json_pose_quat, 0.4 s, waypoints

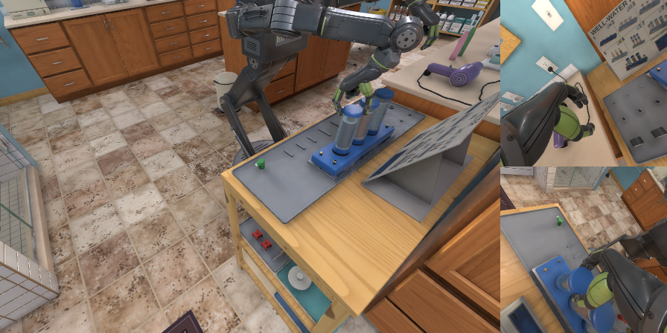R 565 -195 988, 19 6 -98, -90 -39 -20, 52, tips 14 12 124, 23 79 125, 6 78 125, -10 43 55, -22 42 50. L 497 322 1047, 4 0 -100, -100 0 -4, 41, tips 15 -19 124, 23 -74 126, 6 -75 126, -10 -40 66, -22 -39 60. Base. Camera 862 -825 1379, -57 43 -70, 63 77 -3
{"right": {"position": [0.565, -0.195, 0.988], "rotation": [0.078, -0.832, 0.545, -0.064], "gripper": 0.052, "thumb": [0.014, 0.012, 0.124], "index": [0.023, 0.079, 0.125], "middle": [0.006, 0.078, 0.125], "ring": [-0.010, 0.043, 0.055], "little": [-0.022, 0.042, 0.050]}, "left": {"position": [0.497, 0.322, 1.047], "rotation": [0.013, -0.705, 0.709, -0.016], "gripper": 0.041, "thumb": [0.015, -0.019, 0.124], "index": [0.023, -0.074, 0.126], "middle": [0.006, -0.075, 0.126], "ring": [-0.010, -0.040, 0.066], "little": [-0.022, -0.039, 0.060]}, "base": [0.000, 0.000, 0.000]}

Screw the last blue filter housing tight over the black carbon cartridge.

{"right": {"position": [0.565, -0.193, 0.988], "rotation": [0.051, -0.519, 0.848, -0.093], "gripper": 0.037, "thumb": [0.018, 0.029, 0.123], "index": [0.023, 0.072, 0.125], "middle": [0.006, 0.072, 0.124], "ring": [-0.010, 0.044, 0.055], "little": [-0.021, 0.042, 0.051]}, "left": {"position": [0.496, 0.322, 1.048], "index": [0.024, -0.075, 0.126], "little": [-0.021, -0.039, 0.059]}}
